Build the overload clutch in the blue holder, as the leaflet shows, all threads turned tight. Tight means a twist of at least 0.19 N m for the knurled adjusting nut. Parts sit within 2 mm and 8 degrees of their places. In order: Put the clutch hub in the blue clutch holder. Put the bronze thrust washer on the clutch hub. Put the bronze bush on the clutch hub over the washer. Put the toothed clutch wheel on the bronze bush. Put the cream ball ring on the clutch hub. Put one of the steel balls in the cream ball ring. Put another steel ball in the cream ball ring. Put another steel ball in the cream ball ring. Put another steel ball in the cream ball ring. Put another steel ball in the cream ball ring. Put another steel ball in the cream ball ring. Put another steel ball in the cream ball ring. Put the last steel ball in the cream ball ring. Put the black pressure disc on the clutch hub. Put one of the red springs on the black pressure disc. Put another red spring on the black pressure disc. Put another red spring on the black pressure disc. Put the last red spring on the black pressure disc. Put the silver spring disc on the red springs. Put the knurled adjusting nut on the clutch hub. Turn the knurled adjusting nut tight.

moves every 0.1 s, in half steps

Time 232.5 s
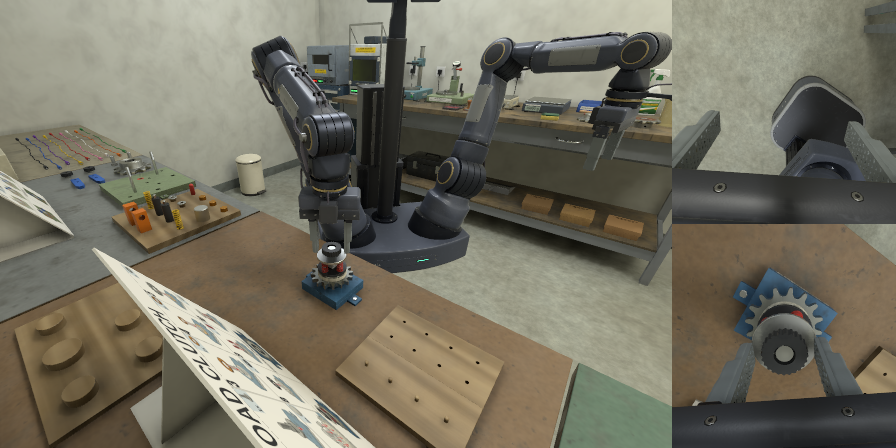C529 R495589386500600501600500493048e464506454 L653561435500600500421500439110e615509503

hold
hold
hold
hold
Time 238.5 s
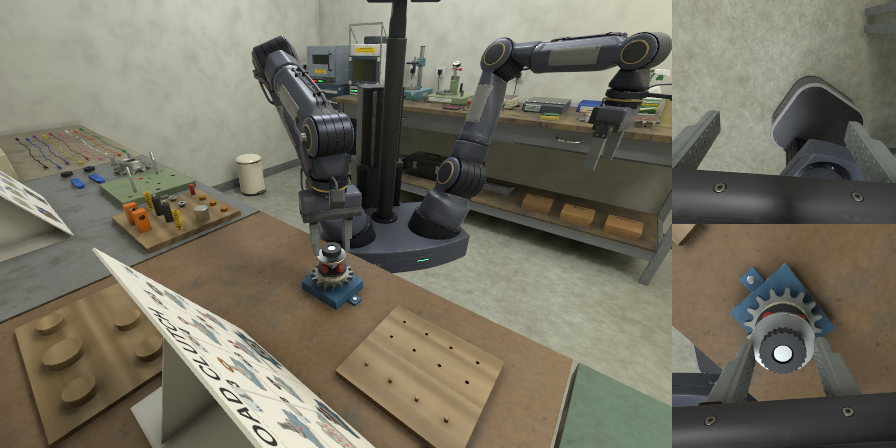C529 R495589386500600500403500475051e464506455 L653561435500600500421500439110e615509503

R500500502500398500500
R500500502500396500500
R500500502500396500500
R500500500500396500500
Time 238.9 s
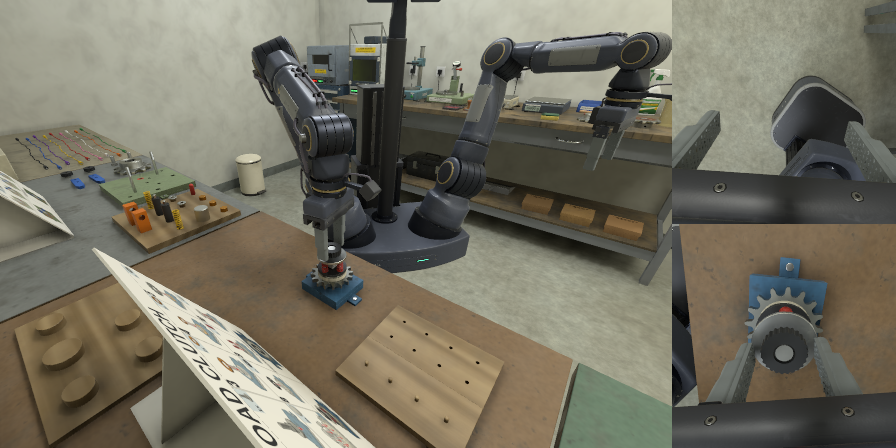C529 R495589387500600500458500409051e464506455 L653561435500600500421500439110e615509503

R500498500500398500500
R500498502500398500500
R498500502500398500500
R498500502500396500500
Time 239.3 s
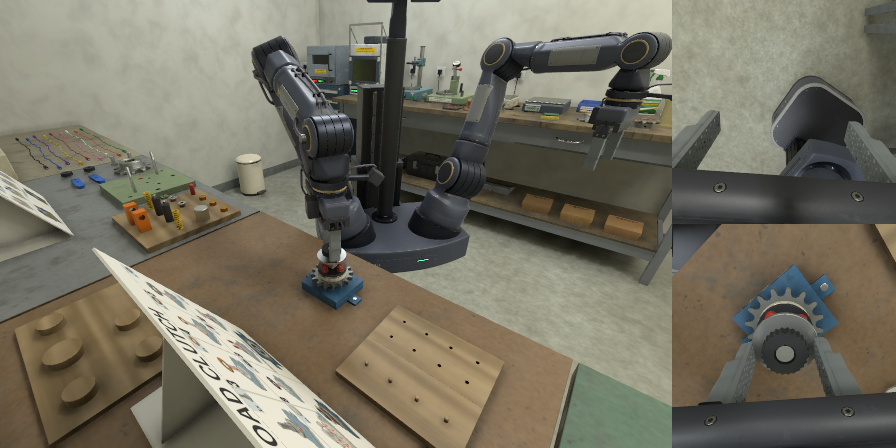C529 R495589386500600501534500406051e464506454 L653561435500600500421500439110e615509503

R500498502500398500500
R500498502498396500500
R500500500498398500500
R500500502500396500500
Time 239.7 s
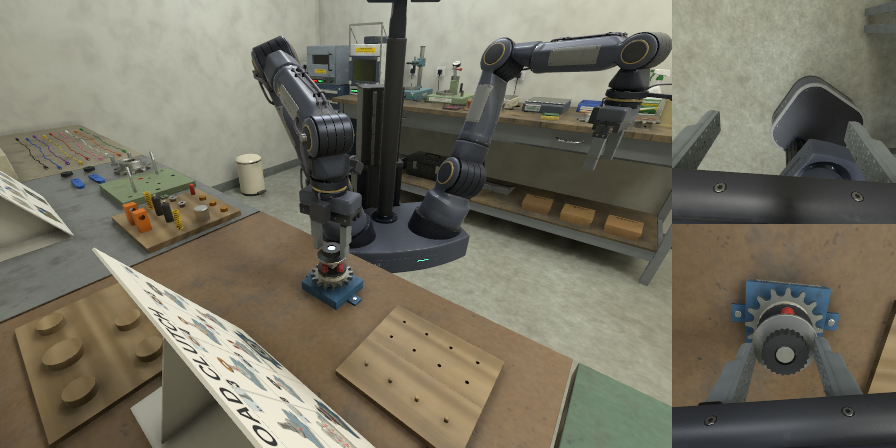C529 R495589386500600500586500449051e464506454 L653561435500600500421500439110e615509503

R500498502500404500500
R498498502500440500500
R498500502500480500500
R500500500
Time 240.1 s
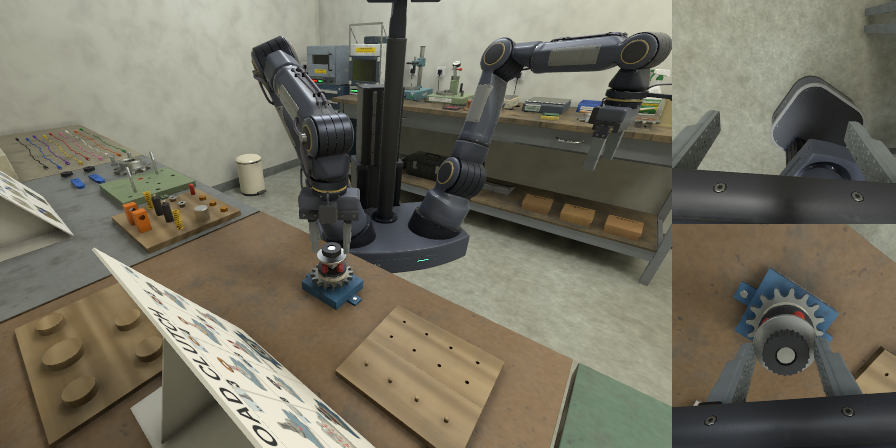C529 R494589387500600500600500493051e464506454 L653561435500600500421500439110e615509503

hold
R500498502500500500477
hold
hold
hold
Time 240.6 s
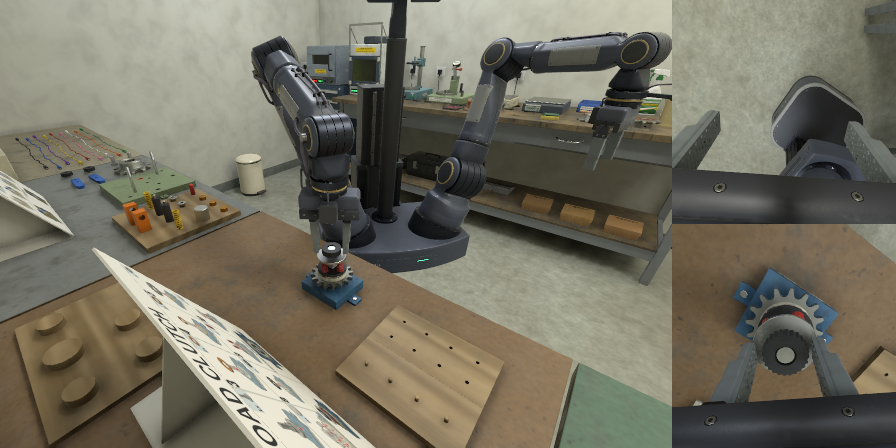C529 R495589387500600500600500493041e464506454 L653561435500600500421500439110e615509503

hold
hold
R498500502500508500500
R498500502500544500500
